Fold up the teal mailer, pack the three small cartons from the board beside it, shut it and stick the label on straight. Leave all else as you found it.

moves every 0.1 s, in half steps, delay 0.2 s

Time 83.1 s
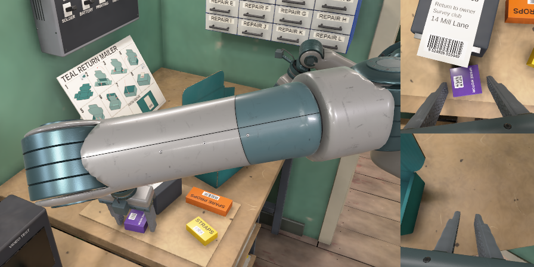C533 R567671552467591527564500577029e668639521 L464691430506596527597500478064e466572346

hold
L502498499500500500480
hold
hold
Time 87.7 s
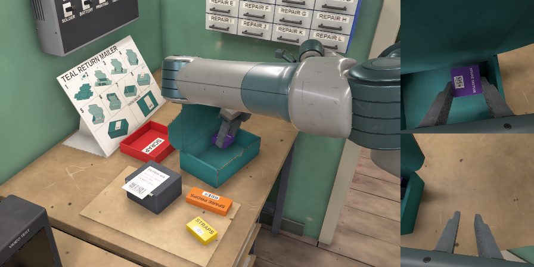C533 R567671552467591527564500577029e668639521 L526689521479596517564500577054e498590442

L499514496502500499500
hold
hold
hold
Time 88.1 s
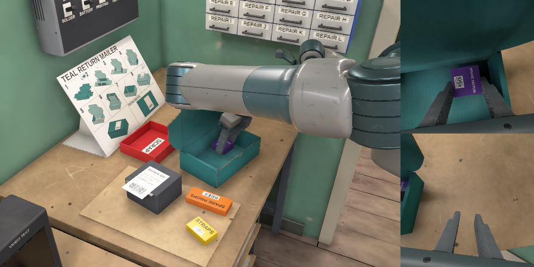C533 R567671552467591527564500577029e668639521 L526692521479596518564500577054e499593442

L499500496500500500510
L499500496500500500508
hold
L500498497
L502490499
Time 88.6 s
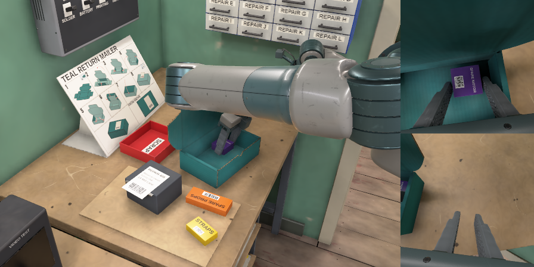C533 R567671552467591527564500577029e668639521 L525692520479596518564500577062e499593442

L502450499
R500498497 L500406497e479444500
L497374484e465420493
L494370466
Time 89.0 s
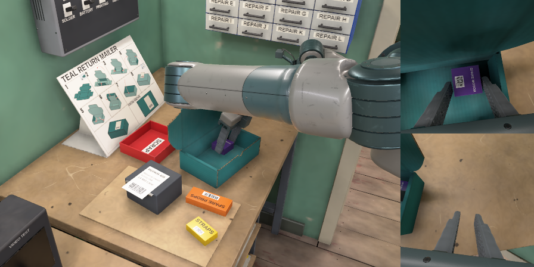C533 R567671552467591527564500577029e668639521 L526686521479596518564500577062e497590442

L489400427499502498500
L483438393497504497503
L478472365495506497500
L476490351495506497500e429484400
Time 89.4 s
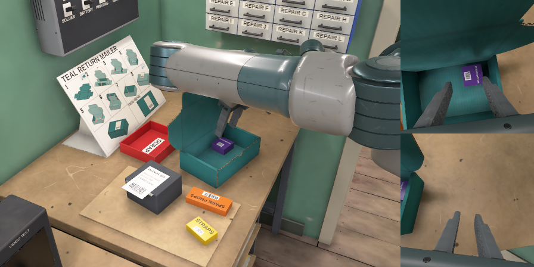C533 R567671552467591527564500577029e668639521 L524669512479596518565499576065e488578435

L476496348495506497500
L477500347496506495500
L477500347496504495500
L477502347495506497503e447496379
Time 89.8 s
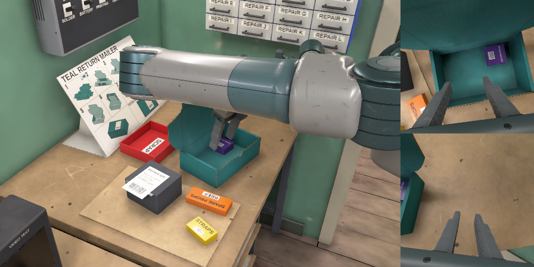C533 R567671552467591527564500577029e668639521 L520667489482597517568500574065e477576418

L477502347495506497500e454494378
L479500348493506495500e459488374
L477500350e464492364
L477500350496504495500e471490358
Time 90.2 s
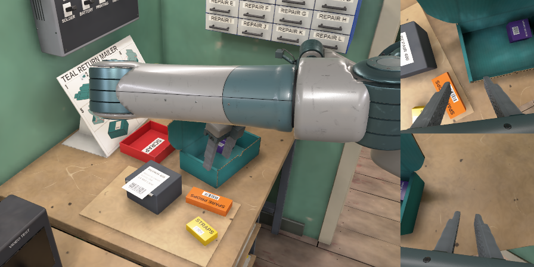C533 R567671552467591527564500577029e668639520 L516668464484597516570500571068e468575398

L479500348495506497500e478490354
L479504351495506497503e487490352
L482524364495506497500e496502362
L484548384e504516380
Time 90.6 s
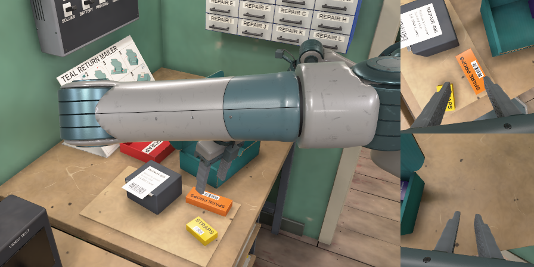C533 R567671552467591527564500577029e668639521 L512668440487598514572500569071e464574374

L491566423e508530427
L497568457e506534468
L500550484
hold
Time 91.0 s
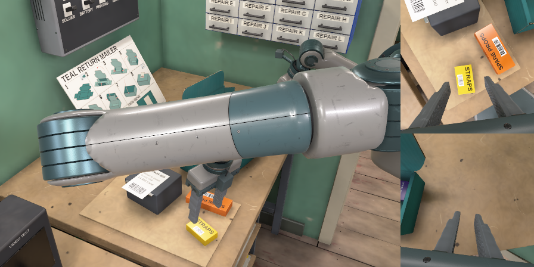C533 R567671552467591527564500577029e668639521 L509677425488598513573500568071e465577359

hold
hold
hold
hold
